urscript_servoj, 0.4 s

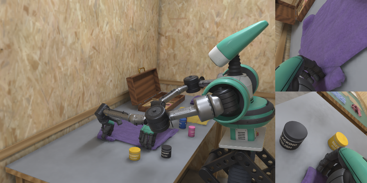R joints 86 14 -98 91 87 -44 -14, 413 149 16, -1 0 -100, 3 100 0, 26, tips 15 26 124, 21 67 126, 4 67 125, -12 68 122, -27 70 109. L joints 75 25 -61 42 97 -64 -88, 680 174 17, 27 2 -96, -7 100 0, 37, tips 15 -21 124, 21 -72 126, 4 -73 125, -12 -74 121, -28 -75 109. Torso joints 224. Base. Camera -141 1411 690, 44 -86 -26, -89 -46 2
servoj([1.5062, 0.2508, -1.7039, 1.5926, 1.5111, -0.7634, -0.2395]) # right
rq_move(186) # right
set_thumb([0.015, 0.026, 0.124]) # right
set_index([0.021, 0.067, 0.126]) # right
set_middle([0.004, 0.067, 0.125]) # right
set_ring([-0.012, 0.068, 0.122]) # right
set_little([-0.027, 0.070, 0.109]) # right
servoj([1.3096, 0.4408, -1.0658, 0.7415, 1.6997, -1.1243, -1.5306]) # left
rq_move(156) # left
set_thumb([0.015, -0.021, 0.124]) # left
set_index([0.021, -0.072, 0.126]) # left
set_middle([0.004, -0.073, 0.125]) # left
set_ring([-0.012, -0.074, 0.121]) # left
set_little([-0.028, -0.075, 0.109]) # left
set_torso([0.224])
set_base([0.000, 0.000, 0.0000])

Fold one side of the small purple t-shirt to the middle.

servoj([1.4982, 0.2460, -1.7061, 1.5824, 1.5086, -0.7596, -0.2454]) # right
servoj([1.3124, 0.4244, -1.0644, 0.7082, 1.7008, -1.1252, -1.5491]) # left
rq_move(154) # left
set_thumb([0.015, -0.020, 0.124]) # left
set_index([0.021, -0.073, 0.126]) # left
set_middle([0.005, -0.073, 0.125]) # left
set_little([-0.027, -0.076, 0.109]) # left
